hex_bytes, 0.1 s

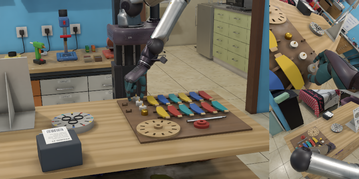R -9 533 1569, -1 100 0, -84 -1 -54, 28, tips 15 17 124, 15 77 125, 6 43 74, -10 40 66, -21 39 60. Base. Camera 561, -1 30 95, 100 3 0

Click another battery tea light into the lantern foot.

800800800800800800C057FF8487FC7FF7C67FE800800800800800800800800800800800800
